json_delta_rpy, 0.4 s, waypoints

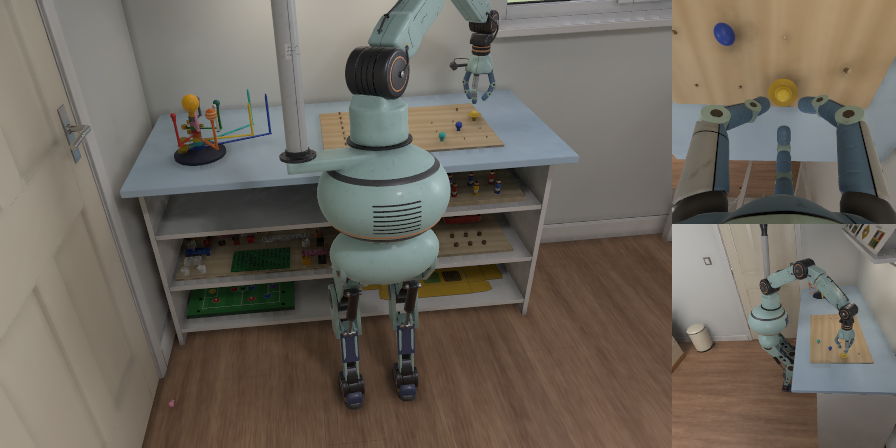R 446 -441 874, 0 0 -100, 85 -52 0, 38, tips 0 -27 146, 23 14 146, -23 13 146. Base. Camera -1275 254 1536, 84 -9 -54, -14 -99 -5

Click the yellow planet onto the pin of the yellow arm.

{"arm": {"position": {"x": -0.4, "y": 1.3, "z": -50.7}, "rotation": {"roll": 0.1, "pitch": 0.1, "yaw": 0.0}, "thumb": {"thumb_x": 0.0, "thumb_y": -0.2, "thumb_z": 0.1}, "index": {"index_x": 0.3, "index_y": 0.2, "index_z": 0.1}, "middle": {"middle_x": 0.1, "middle_y": 0.8, "middle_z": -0.1}}}
